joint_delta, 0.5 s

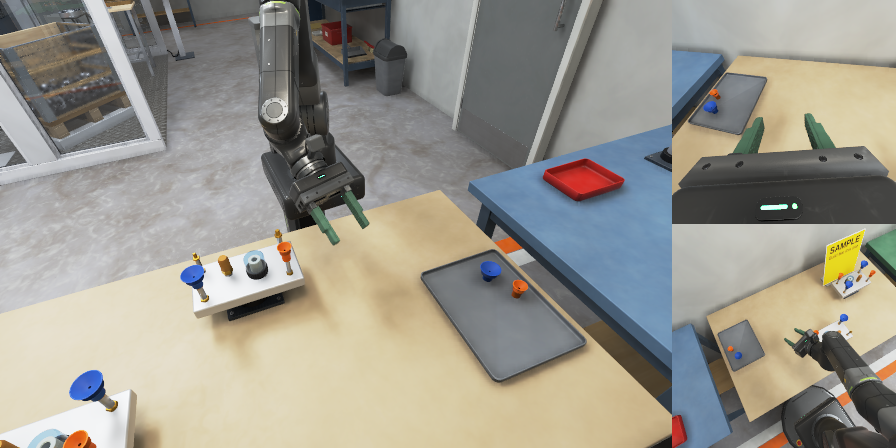R joints 25 21 110 91 31 65, 519 -83 1043, 81 20 -55, 24 -97 0, 58. Torso joints 489. Base. Camera 960 -266 1479, -71 25 -66, 39 92 -6

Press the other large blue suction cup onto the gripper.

R356570466533510444500 B500500500
